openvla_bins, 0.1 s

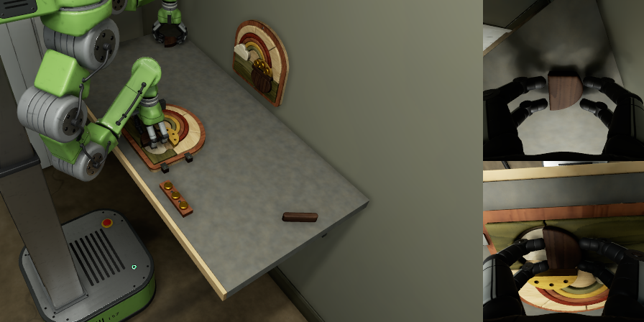R -288 -73 1365, -10 69 72, -58 -63 52, 43, tips 18 -30 132, 18 28 130, -18 28 130, -18 -29 131. L -298 -501 1790, -11 69 72, 99 1 14, 50, tips 19 35 137, 18 -31 131, -18 -31 131, -18 33 132. Base. Camera 984, 10 -69 -72

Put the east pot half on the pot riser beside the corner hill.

128 128 128 128 128 128 55 128 128 128 128 128 128 128 128 128 128 128 128 128 128 128 128 128 128 106 128 128 128 128 128 128 128 128 128 128 128 128 128 128 128
